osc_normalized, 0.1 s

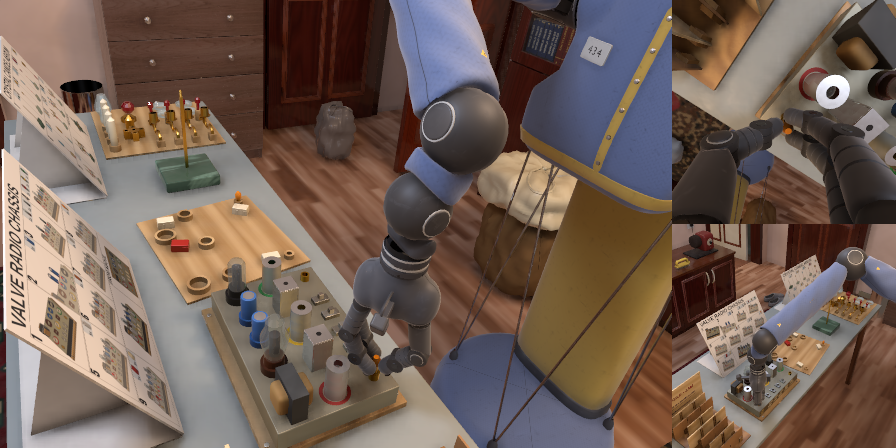R 763 216 92, 1 -6 -100, 60 -80 5, 0, tips 0 -12 176, 15 9 177, -15 13 179. Base. Camera 1089 616 651, -42 -72 -55, -89 46 8

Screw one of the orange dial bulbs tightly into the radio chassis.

[-0.001, 0.000, -0.010, 0.000, 0.000, 0.000, 1.00, 0.000, 0.000, 0.000, 0.000, -0.010, -0.004, 0.000, -0.013, -0.007, 0.000, 0.000, 0.000]
